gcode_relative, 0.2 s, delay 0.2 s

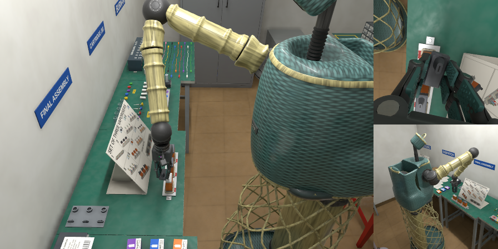R 535 -125 140, 0 0 -100, 96 -27 0, 30. Base. Camera 536 809 1104, -9 -79 -60, -99 11 0

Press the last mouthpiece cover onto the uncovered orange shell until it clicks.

G91 G1 X-5.2 Y-4.6 Z-13.3 A-0.1 B0.0 C1.8 S16.9
